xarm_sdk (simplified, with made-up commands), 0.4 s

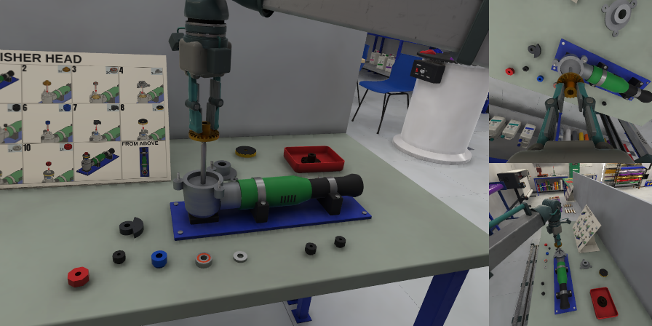R 762 -562 205, 0 0 -100, -90 -44 0, 21. Base. Camera 846 -4 403, -25 -86 -44, -97 25 7
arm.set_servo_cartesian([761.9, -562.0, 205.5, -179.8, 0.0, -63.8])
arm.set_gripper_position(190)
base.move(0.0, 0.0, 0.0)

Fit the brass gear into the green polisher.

arm.set_servo_cartesian([762.3, -562.6, 168.5, -179.8, 0.0, -63.8])
arm.set_gripper_position(148)
base.move(-0.2, 0.0, 0.0)
